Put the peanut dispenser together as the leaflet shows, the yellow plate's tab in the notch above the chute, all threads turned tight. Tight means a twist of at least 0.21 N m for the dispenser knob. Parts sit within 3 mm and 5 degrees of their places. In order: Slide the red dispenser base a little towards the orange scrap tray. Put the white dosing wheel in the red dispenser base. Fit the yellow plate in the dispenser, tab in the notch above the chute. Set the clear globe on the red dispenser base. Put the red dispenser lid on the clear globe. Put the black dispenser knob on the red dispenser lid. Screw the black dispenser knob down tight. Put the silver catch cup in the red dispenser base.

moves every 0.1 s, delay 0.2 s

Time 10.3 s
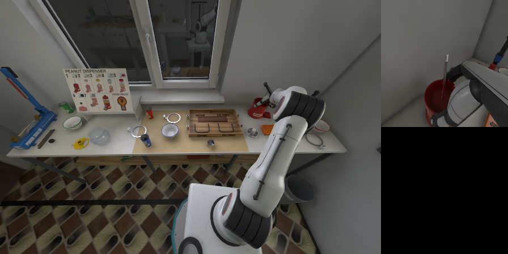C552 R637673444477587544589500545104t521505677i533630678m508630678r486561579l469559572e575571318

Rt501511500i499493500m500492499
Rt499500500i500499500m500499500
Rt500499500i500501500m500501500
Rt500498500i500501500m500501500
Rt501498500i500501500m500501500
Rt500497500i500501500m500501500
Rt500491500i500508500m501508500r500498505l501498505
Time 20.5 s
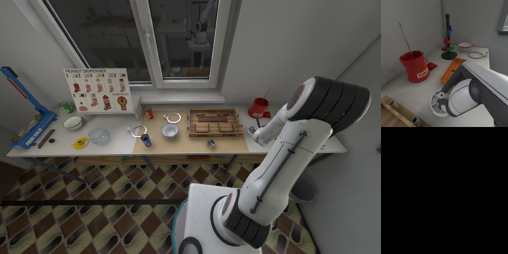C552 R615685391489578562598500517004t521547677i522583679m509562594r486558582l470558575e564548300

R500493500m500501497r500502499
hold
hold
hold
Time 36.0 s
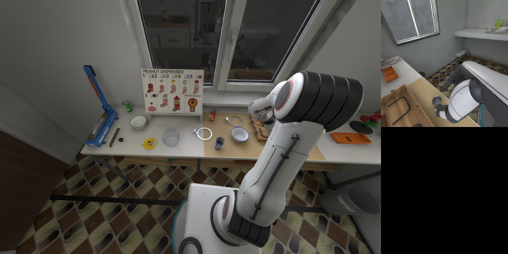C552 R637659357559576527542500409030t521531677i522602678m509562606r486557594l470555585e553543297

B497576504
B497576504
B497576505
B498576505
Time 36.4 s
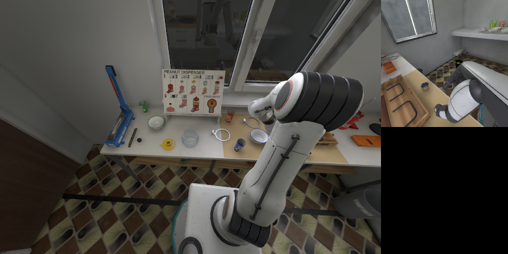C552 R637659357559576527542500409030t521531677i522602678m509562606r486557594l470555585e553543297

B498577505
B497576504
B497575504
B497576504
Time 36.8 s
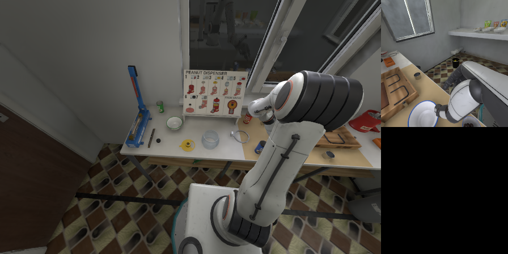C552 R637659357559576527542500409030t521531677i522602678m509562606r486557594l470555585e553543297

B497575505
B498574505
B498573504
B498570504
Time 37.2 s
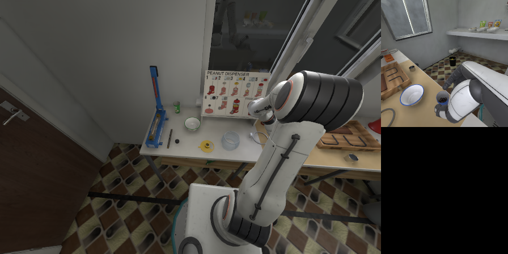C552 R637659357559576527542500409030t521531677i522602678m509562606r486557594l470555585e553543297

B497569504
B497569504
B498566504
B498565504
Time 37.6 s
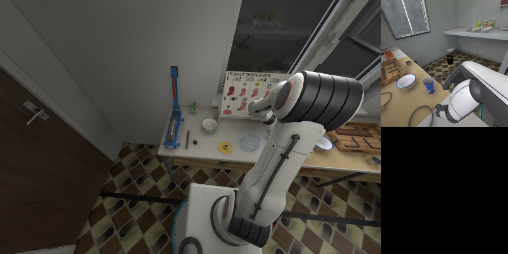C552 R637659357559576527542500409030t521531677i522602678m509562606r486557594l470555585e553543297

B498563504
B498561504
B498558504
B498555503
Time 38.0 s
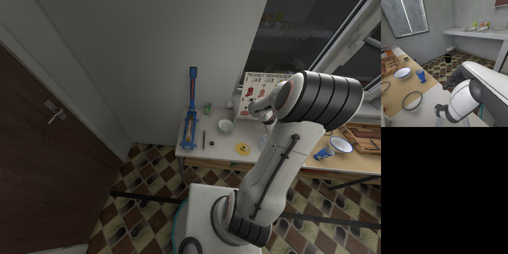C552 R637659357559576527542500409030t521531677i522602678m509562606r486557594l470555585e553543297

B498554503
B498552503
B498549503
B498545503
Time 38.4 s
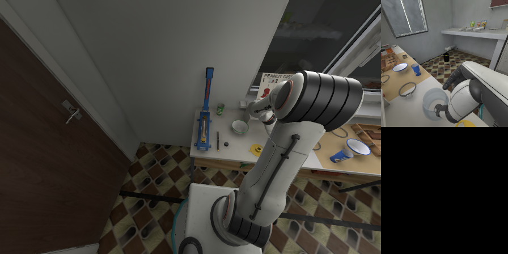C552 R637659357559576527542500409030t521531677i522602678m509562606r486557594l470555585e556543297

B499542502
B499540502
B499536502
B499533502
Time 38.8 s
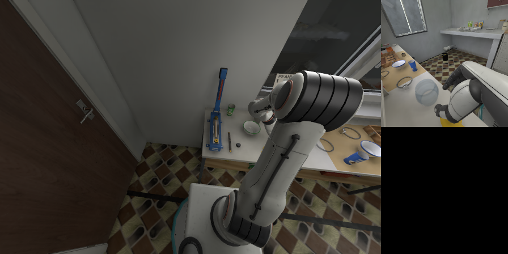C552 R637659357559576527542500409030t521531677i522602678m509562606r486557594l470555585e555543297

B499529502
B499527502
B499523502
B499519501
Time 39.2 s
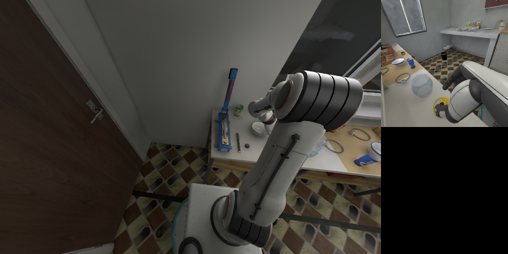C552 R637659357559576527542500409030t521531677i522602678m509562606r486557594l470555585e553543297

B500516501
B500512501
B500509500
B500505500
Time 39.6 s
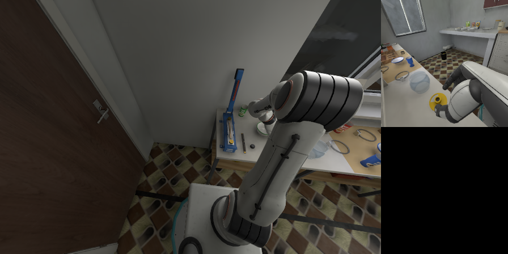C552 R637659357559576527542500409030t521531677i522602678m509562606r486557594l470555585e554543297

hold
hold
hold
hold
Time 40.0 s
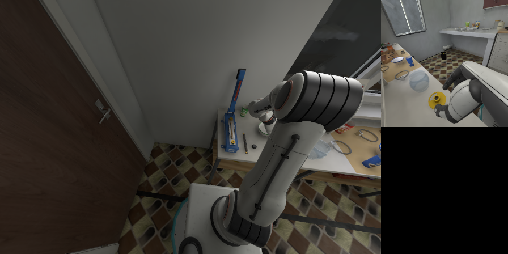C552 R637659357559576527542500409030t521531677i522602678m509562606r486557594l470555585e553543297

R502504498500501500500
R506510497500503500500
R511519495500505500500
R514526494500507501500
